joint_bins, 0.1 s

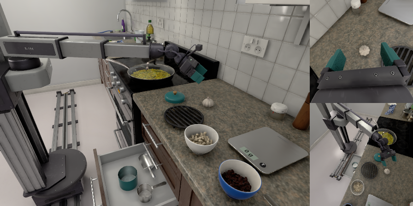R joints 31 201 201 -20 -35 -156, 844 -526 595, 59 -59 -54, -71 -71 0, 94. Torso joints 697. Base. Camera 313 -1168 905, 35 79 -50, 91 -41 0

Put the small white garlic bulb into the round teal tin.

128 128 128 128 128 128 255 120 128 128 128
